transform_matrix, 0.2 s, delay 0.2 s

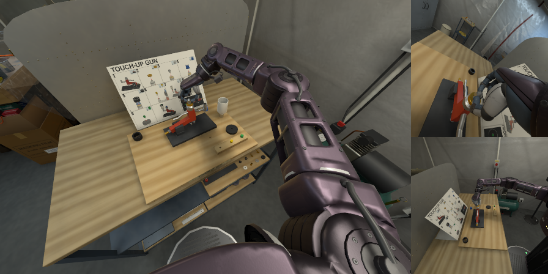R 598 -105 1031, -4 15 -99, 16 98 14, 5, tips 16 26 91, 16 49 91, 5 38 53, -9 36 47, -18 35 43. Base. Camera 125 -26 1378, 61 -20 -77, -31 -95 0
matrix: -0.986 0.159 -0.042 0.598 0.151 0.977 0.149 -0.105 0.065 0.141 -0.988 1.031; gripper: 0.005; thumb: 0.016 0.026 0.091; index: 0.016 0.049 0.091; middle: 0.005 0.038 0.053; ring: -0.009 0.036 0.047; little: -0.018 0.035 0.043
base: 0.000 0.000 0.000

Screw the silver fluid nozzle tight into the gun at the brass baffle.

matrix: -0.986 0.159 -0.042 0.598 0.152 0.977 0.150 -0.108 0.065 0.141 -0.988 1.031; gripper: 0.000; thumb: 0.015 0.031 0.089; index: 0.016 0.044 0.089; ring: -0.009 0.035 0.048; little: -0.018 0.034 0.043
